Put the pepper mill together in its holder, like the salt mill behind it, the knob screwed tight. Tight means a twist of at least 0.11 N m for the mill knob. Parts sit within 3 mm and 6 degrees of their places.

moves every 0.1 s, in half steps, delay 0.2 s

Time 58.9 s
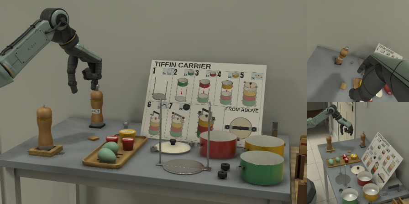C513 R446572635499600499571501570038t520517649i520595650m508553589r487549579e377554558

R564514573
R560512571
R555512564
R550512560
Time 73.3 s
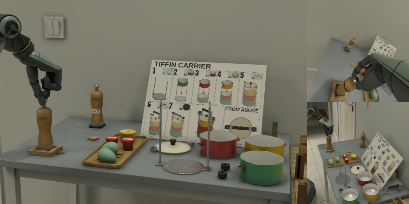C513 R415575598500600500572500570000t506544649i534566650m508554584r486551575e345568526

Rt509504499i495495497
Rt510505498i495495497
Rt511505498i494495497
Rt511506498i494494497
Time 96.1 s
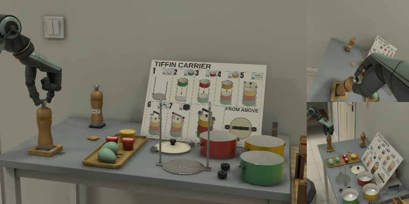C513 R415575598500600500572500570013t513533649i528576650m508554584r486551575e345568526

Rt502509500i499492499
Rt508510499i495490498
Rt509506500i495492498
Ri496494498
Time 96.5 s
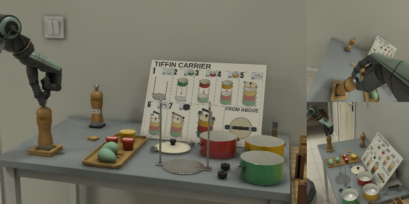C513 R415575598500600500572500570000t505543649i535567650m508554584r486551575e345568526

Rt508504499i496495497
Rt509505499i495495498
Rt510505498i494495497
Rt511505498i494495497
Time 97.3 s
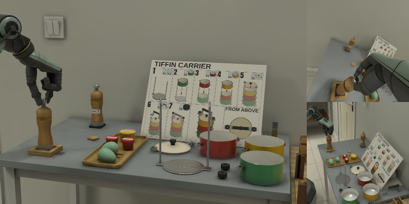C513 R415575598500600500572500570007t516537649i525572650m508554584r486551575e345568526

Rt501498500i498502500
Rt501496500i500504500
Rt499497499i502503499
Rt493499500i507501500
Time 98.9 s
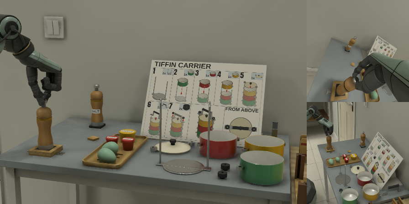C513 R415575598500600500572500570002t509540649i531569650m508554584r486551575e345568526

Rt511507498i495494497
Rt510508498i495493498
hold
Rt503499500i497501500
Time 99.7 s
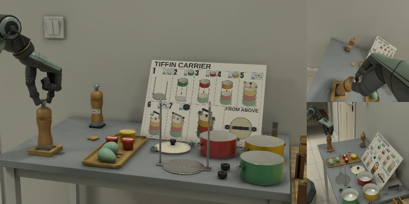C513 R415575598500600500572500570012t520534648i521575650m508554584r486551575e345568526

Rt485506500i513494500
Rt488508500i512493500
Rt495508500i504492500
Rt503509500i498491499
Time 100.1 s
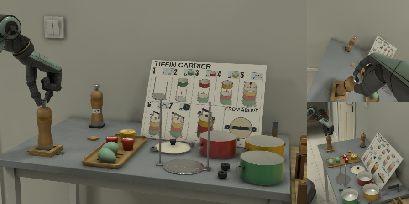C513 R415575598500600500572500570008t507536649i534573650m508554584r486551575e345568526

Rt508510499i494490498
Rt508506500i495493498
Rt508505499
Rt509504499i496495497
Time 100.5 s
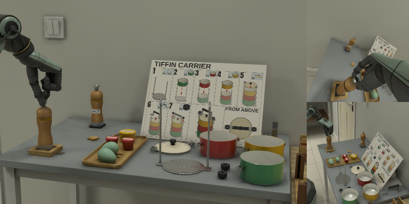C513 R415575598500600500572500570000t506543649i534566650m508554584r486551575e345568526

Rt509504498i495495497
Rt510505498i494495497
Rt510505498i494495497
Rt510507498i494494497
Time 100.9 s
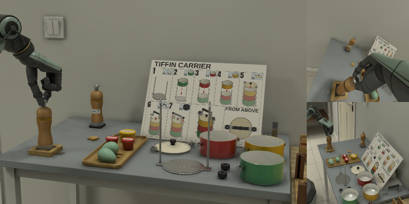C513 R415575598500600500572500570002t509540648i531569650m508554584r486551575e345568526

Rt510508498i495493498
Rt509509498
Rt504500500i497500500
Rt502497499i499503499
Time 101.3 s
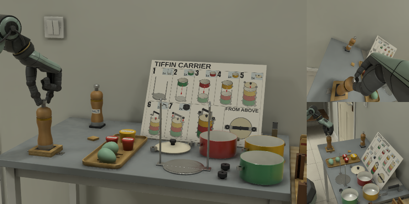C513 R415575598500600500572500570008t518537649i522573650m508554584r486551575e345568526

Rt501496499i500504499
Rt498497499i503503499
Rt491500500i508500500
Rt486505500i512496500
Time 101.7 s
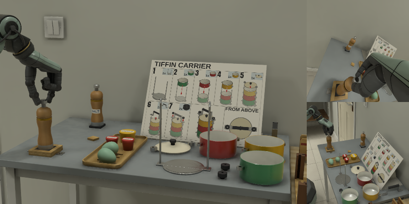C513 R415575598500600500572500570012t520534648i522576650m508554584r486551575e345568526

Rt486508500i513493500
Rt492508500i507492500
Rt500509500i501492499
Rt506509499i495490498
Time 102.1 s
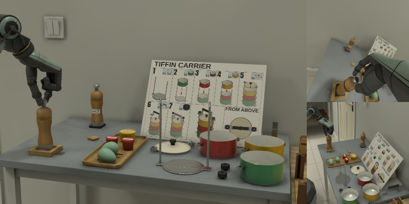C513 R415575598500600500572500570006t505538648i536572650m508554584r486551575e345568526

Rt508509499i495491498
Rt508505500i496494499
Rt508504500i496495498
Rt509504499i495495497
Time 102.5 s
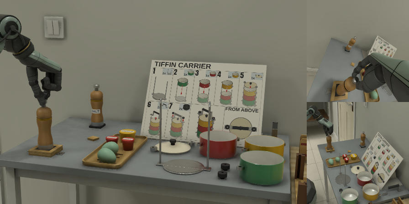C513 R415575598500600500572500570000t506543648i534566650m508554584r486551575e345568526

Rt510504499i494496497
Rt511505498i494495497
Rt512506498i494494497
Rt511507498i495493498
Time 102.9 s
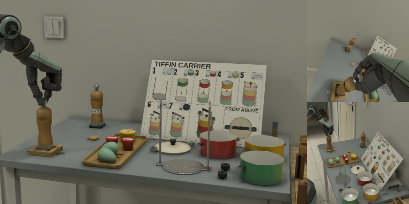C513 R415575598500600500572500570004t511539649i529570650m508554584r486551575e345568526

Rt510508498i496492498
hold
Rt503499499i498502499
Rt500496499i499504499
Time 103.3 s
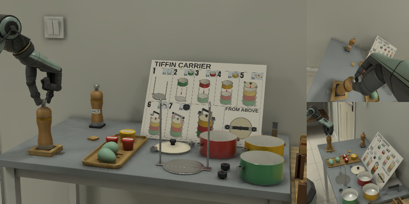C513 R415575598500600500572500570008t519537649i522572651m508554584r486551575e345568526

Rt499496499i501504499
Rt494498500i506502500
Rt488503500i511498500
Rt485507500i513494500
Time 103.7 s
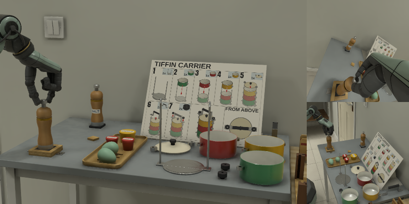C513 R415575598500600500572500570014t518533648i523576649m508554584r486551575e345568526

Rt489509500i510492500
Rt497508500i504492500
Rt504509500i497491499
Rt508509499i494490498
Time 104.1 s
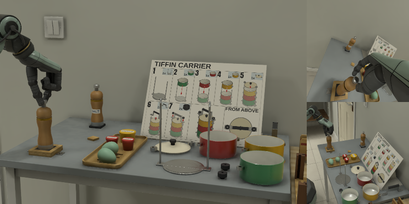C513 R415575598500600500572500570003t504540648i537570650m508554584r486551575e345568526

Rt508505500i495494498
hold
Rt509504499i496495497
Rt509504498i495495497
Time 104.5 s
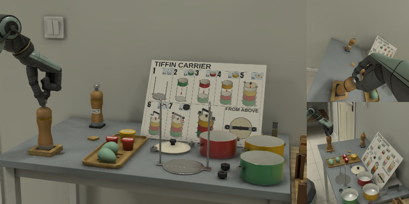C513 R415575598500600500572500570000t507543649i534567650m508554584r486551575e345568526

Rt510505498i494495497
Rt511505498i494494497
Rt511507498i494494497
Rt511508498i495493498
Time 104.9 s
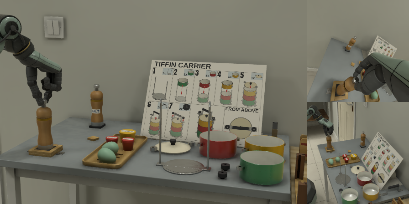C513 R415575598500600500572500570005t512539649i528571650m508554584r486551575e345568526

hold
Rt503500500i497501500
Rt501497499i499503499
Rt500496499i500504499
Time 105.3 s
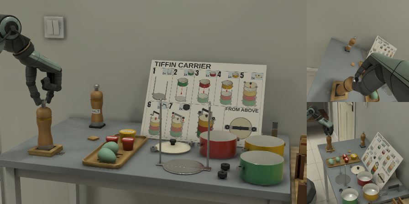C513 R415575598500600500572500570008t519537649i522573650m508554584r486551575e345568526

Rt496497500i504502500
Rt490500500i509499500
Rt486505500i513495500
Rt487508500i512493500
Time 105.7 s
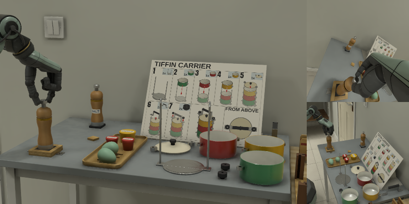C513 R415575598500600500572500570013t515533649i525576650m508554584r486551575e345568526

Rt494509500i506493500
Rt502509500i500492499
Rt507510499i495490498
Rt509506500
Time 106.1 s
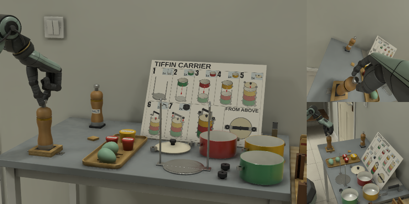C513 R415575598500600500572500570000t505542649i536568650m508554584r486551575e345568526

Ri496494498
Rt508504499i496495498
Rt508504499i495495498
Rt509504498i494495497
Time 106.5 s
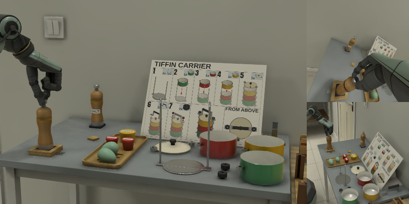C513 R415575598500600500572500570000t508543649i534567650m508554584r486551575e345568526

Rt510505498i493495497
Rt511506498i494494497
Rt511508498i495494498
Rt510509497i496493497
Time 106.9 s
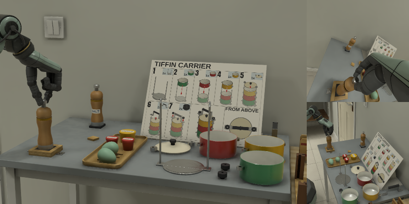C513 R415575598500600500572500570006t513538649i526571650m508554584r486551575e345568526

Rt505500499i497501499
Rt502498499i498502499
Rt501496500i500504500
R500500500t498497500i502503500
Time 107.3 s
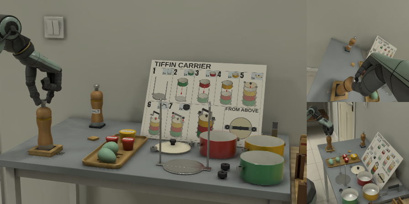C513 R415576598500600500572500570009t520536649i522573650m508554584r486551575e345568526

Rt492499500i507501500
Rt487504500i512497500
Rt486508500i513493500
Rt491509500i509492500
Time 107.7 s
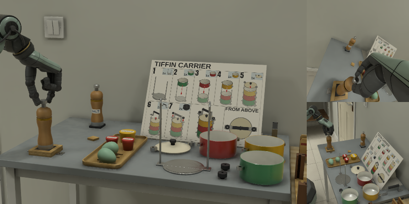C513 R415576598500600500572500570012t513534648i528576650m508554584r486551575e345568526

Rt499509499i502492499
Rt505509499i496491498
Rt508509499i494491498
Rt508505500i495494499
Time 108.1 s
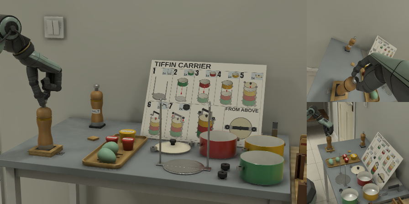C513 R415576598500600500572500570000t506543648i536567649m508554584r486551575e345568526

Rt508504500
Rt508504499i496495497
Rt509504499i495495497
Rt510505498i494495497
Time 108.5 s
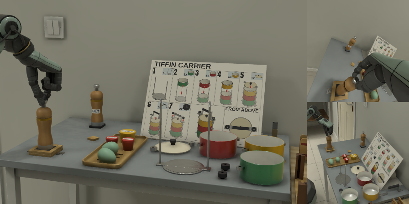C513 R415575598500600500572500570000t508542649i533567651m508554584r486551575e345568526

Rt511506498i494494497
Rt511507497i495493497
Ri495493497
Rt508509498
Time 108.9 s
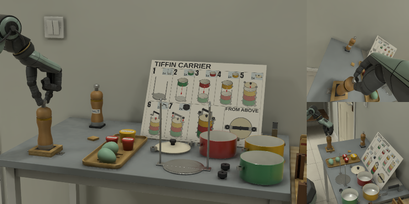C513 R415576598500600500572500570006t514538649i526571650m508554584r486551575e345568526

Rt503499500i497501500
Rt501496500i499504500
Ri501505500
Rt495498500i505502500
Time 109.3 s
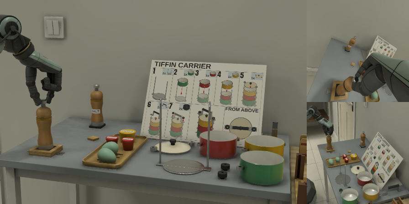C513 R415576598500600500572500570010t519535649i521574650m508554584r486551575e345568526

Rt490502500i511498500
Rt486506500i514494500
Rt488508500i512493500
Rt495508499i504493499
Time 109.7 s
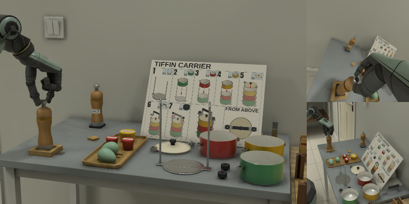C513 R415576598500600500572500570012t512534649i529575650m508554584r486551575e345568526

Rt503509499i498491498
Rt508510499i494490498
Rt508506500i495493499
Rt508505500
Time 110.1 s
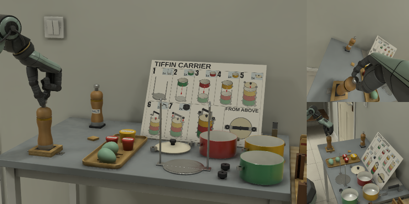C513 R415576598500600500572500570000t506543648i536566649m508554584r486551575e345568526

Ri495495498
Rt509504499i495495497
Rt510505498i494495497
Rt511505498i494495497
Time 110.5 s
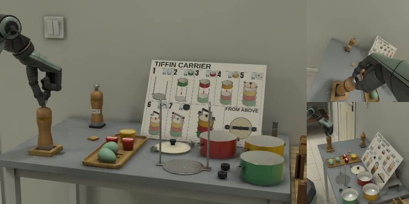C513 R415575598500600500572500570000t507542649i532568651m508554584r486551575e345568526

Rt511506498i494494497
Rt511508498i495493497
Ri496492497
Rt504500500i497500500
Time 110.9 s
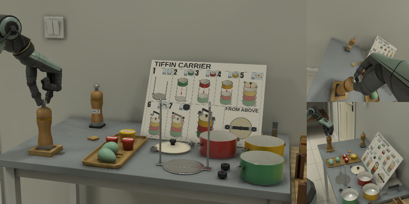C513 R415576598500600500572500570007t515537649i525572650m508554584r486551575e345568526

Rt502497499i499503500
Rt501496499i500504500
Rt498497499i503503499
Rt492500500i509500500
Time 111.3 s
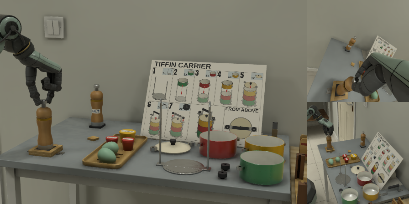C513 R415576598500600500572500570010t519535649i521575650m508554584r486551575e345568526

Rt487505500i513496500
Rt486508500i513493500
Rt492508500i507492500
Rt500509500i500492499
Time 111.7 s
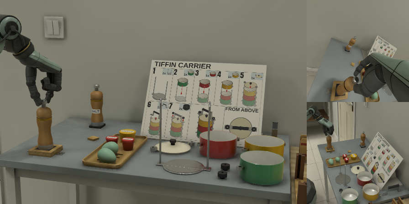C513 R415576598500600500572500570008t507537648i534573650m508554584r486551575e345568526

Rt506509499i495491498
Rt508509499i495491497
Rt508505500i496494499
Rt508504500i496495498
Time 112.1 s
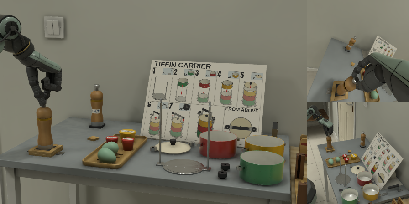C513 R415576598500600500572500570000t506544648i534566650m508554584r486551575e345568526

Rt509504499i495495498
Rt510504499i495495497
Rt511505498i494495497
Rt512506498i494494497
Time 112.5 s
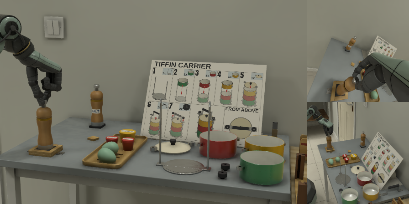C513 R415576598500600500572500570002t509541649i531569650m508554584r486551575e345568526

Rt511507498i494494497
Rt510508498i495492498
Rt509509498
Rt504498500i498502500
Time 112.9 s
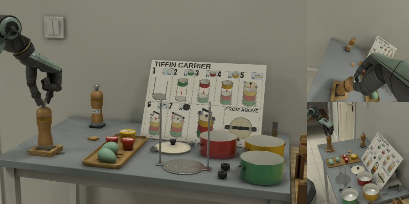C513 R415576598500600500572500570007t515537649i524572650m508554584r486551575e345568526

Rt503496499i500505499
Rt500496499i501505499
Rt495498500i506502500
Rt488502500i511498500
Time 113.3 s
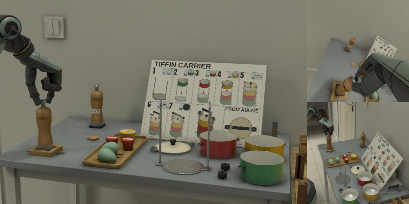C513 R415576598500600500572500570012t519534648i522576650m508554584r486551575e345568526

Rt486507500i514493500
Rt489509500i510492500
Rt497509500i503492500
Rt504509499i497491498
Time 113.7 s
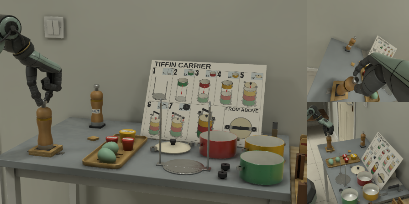C513 R415576598500600500572500570005t505538649i536571650m508554584r486551575e345568526

Rt508509499i494490497
Rt508505500i495494498
Rt508504500
Rt509504499i496495498
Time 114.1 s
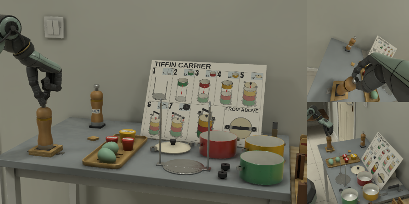C513 R415576598500600500572500570000t506544648i534566650m508554584r486551575e345568526

Rt510504499i495495498
Rt511504498i494495497
Rt512505498i494495497
Rt512506498i494494497
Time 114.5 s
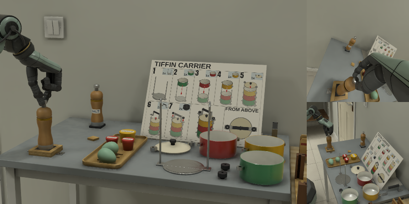C513 R415576598500600500572500570001t508541648i531568650m508554584r486551575e345568526

Rt512507498i495494497
Rt511508498
Rt508508498i499493498
Rt505503499i499498499
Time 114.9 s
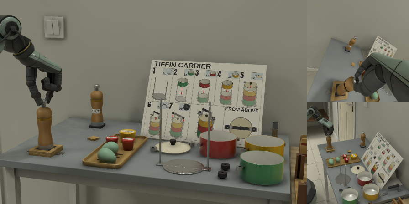C513 R415576598500600500572500570007t515537648i522572650m508554584r486551575e345568526

Rt503497500i499504500
R498500499t502496500i499505500
Ri500504500
hold
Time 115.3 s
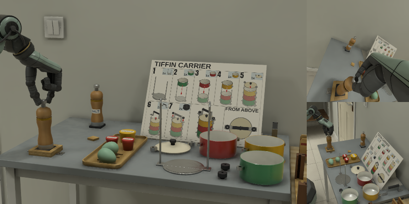C513 R415576598500600500572500570012t519534648i521576650m508554584r486551575e345568526

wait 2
Rm500500501
Rt500501500i499501500m500500502r500498504
Rm500500503r500498505
Rm500498505
Rt500504500i500497500
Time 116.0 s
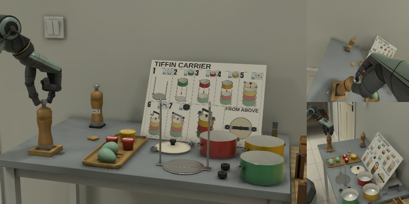C513 R415576598500600500572500570014t520533648i521578650m508554586r486549577e345568526

hold
hold
Rt500503500i501496500
Rt500501500i500499500
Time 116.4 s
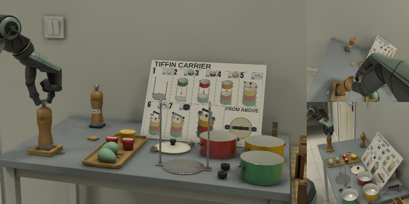C513 R415576598500600500572500570008t520537648i521576650m508552590r486549580e345568526

Rt500506498i501494498m500500497r500500498
Rt501512496i502488496m500499496r500500496
Rt501514496i502487496
Ri502487496m500500496r500500496
Rm500500496r500500497
Rm500500496r500500497
Rm500500496r500501497
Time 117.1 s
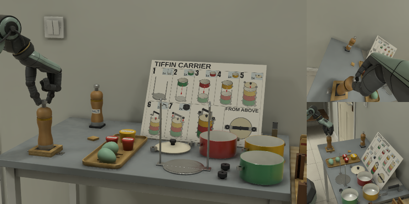C513 R415576598500600500572500570005t520539648i521574649m508552586r486549576e345568526

hold
Rm500500496r500501497
hold
Rm500501497r500501497
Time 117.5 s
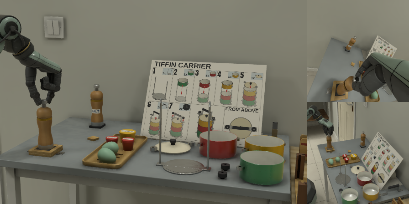C513 R415576598500600500572500570005t520539648i521574649m508552581r486549572e345568526

hold
hold
Rm500501498r500501499
hold
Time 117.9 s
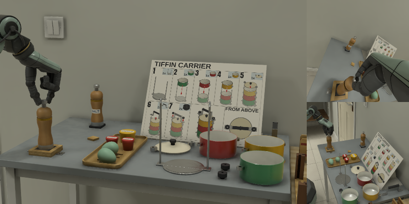C513 R415576598500600500572500570006t520539648i521574649m509553577r486551568e345568526

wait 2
Rt501508498i501492498m500500502r500500501
Rt500496500i500504500m500500503r500499502
Rt498495500i502505500m500499504r500499503
Rt493497500i507503500r500499503
Rt487502500i512498500m500500503r500500503
Rt485507500i513493500
